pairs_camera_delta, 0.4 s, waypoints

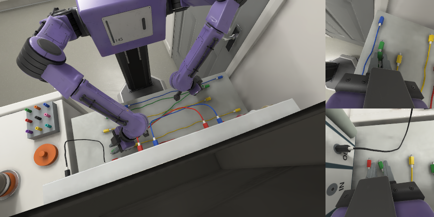R -212 174 711, -57 56 60, -47 -82 32, 22. L 193 -111 840, 57 1 82, 45 83 -32, 14. Base. Camera 776, 0 -37 -93

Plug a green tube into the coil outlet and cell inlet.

R: position x=-2 y=+7 z=+22 rotation rx=-0.2 ry=-3.6 rz=-10.0 | L: position x=+0 y=+0 z=+0 rotation rx=+0.1 ry=-0.1 rz=+0.0 grip=-6 | base forward=+0 left=+0 turn_left=+0.0
